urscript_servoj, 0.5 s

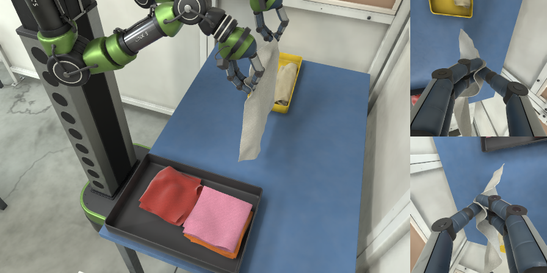R joints -22 -1 123 -22 -63 -157, 547 -89 357, 38 2 -93, -93 3 -38, 0, tips 0 -3 146, 12 4 146, -12 5 148. L joints -13 -4 126 -14 -62 -164, 547 148 357, 37 -2 -93, 93 5 37, 0, tips 0 5 145, 12 -2 146, -12 -4 148. Torso joints 822. Base. Camera 689 -718 892, -25 60 -75, 92 39 0
servoj([-0.3881, -0.0198, 2.1495, -0.3835, -1.1082, -2.7392]) # right
rq_move(255) # right
set_thumb([0.000, -0.003, 0.146]) # right
set_index([0.012, 0.004, 0.146]) # right
set_middle([-0.012, 0.005, 0.148]) # right
servoj([-0.2229, -0.0646, 2.1981, -0.2405, -1.0747, -2.8705]) # left
rq_move(255) # left
set_thumb([0.000, 0.005, 0.145]) # left
set_index([0.012, -0.002, 0.146]) # left
set_middle([-0.012, -0.004, 0.148]) # left
set_torso([0.822])
set_base([0.000, 0.000, 0.0000])

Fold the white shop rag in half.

servoj([-0.4468, 0.0055, 2.1180, -0.5489, -1.1678, -2.7148]) # right
set_thumb([0.000, 0.021, 0.131]) # right
set_index([0.012, -0.013, 0.138]) # right
set_middle([-0.012, -0.016, 0.137]) # right
servoj([-0.3084, -0.0397, 2.1666, -0.4656, -1.1331, -2.7947]) # left
set_thumb([0.000, -0.018, 0.132]) # left
set_index([0.012, 0.015, 0.137]) # left
set_middle([-0.012, 0.016, 0.137]) # left
set_base([0.000, 0.000, 0.0001])
